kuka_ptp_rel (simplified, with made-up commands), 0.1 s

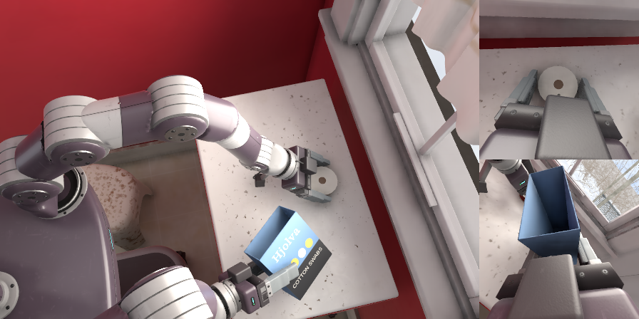R joints -18 29 38 123 -2 -81 -49, 477 -50 886, 89 31 -32, 45 -55 71, 58. L joints -1 48 25 84 -25 -27 13, 638 135 795, 72 -21 -66, -27 -96 1, 83. Torso joints 639. Camera 369 -164 1784, 8 37 -92, 98 -22 0

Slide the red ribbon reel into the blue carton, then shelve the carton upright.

R: GRIP(53.5)
L: PTP_REL {A1 0.03, A2 -0.08, A3 -0.03, A4 0.06, A5 -0.11, A6 0.05, A7 0.10}
L: GRIP(79.0)
